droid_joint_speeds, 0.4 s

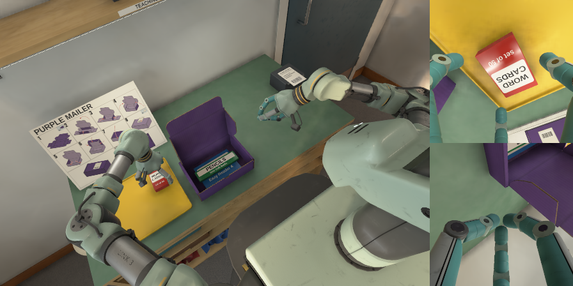R joints 36 61 -34 129 88 -74 30, 481 -214 1005, 51 50 -69, 50 48 72, 6, tips 0 -11 147, 10 5 147, -10 5 147. L joints 75 32 -86 75 109 -99 -21, 582 220 870, 1 0 -100, 7 100 0, 104, tips 0 60 147, 51 -30 147, -52 -30 147. Torso joints 410. Base. Camera 51 164 1670, 54 -21 -82, -53 -84 -13

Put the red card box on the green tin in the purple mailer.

[0.00, 0.00, 0.00, 0.00, 0.00, 0.00, 0.00, 0.95, 0.000, 0.000, 0.000, 0.000, 0.000, 0.000, 0.000, 0.000, 0.000, -0.11, -0.05, 0.02, -0.11, -0.11, 0.10, -0.11, 0.39, 0.000, -0.002, 0.000, 0.004, 0.000, -0.002, -0.004, 0.000, -0.002, 0.000, 0.000, 0.000, 0.000]
